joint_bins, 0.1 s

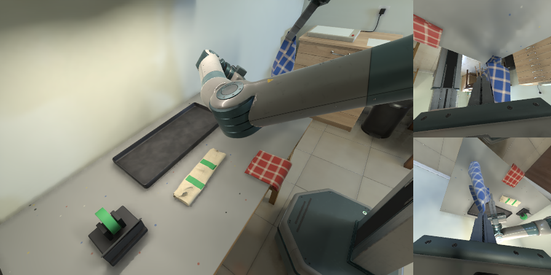R joints 87 37 -70 139 -105 85 -100, 495 -48 1154, 39 40 -83, -40 89 24, 2. L joints 65 30 -76 79 124 -90 -86, 519 59 958, -63 -54 -56, 70 -71 -10, 2. Torso joints 775. Base. Camera 259 740 1378, 47 -57 -67, -79 -61 -5

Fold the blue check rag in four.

127 127 128 128 128 131 142 0 128 131 129 133 127 131 129 0 128 128 128 128
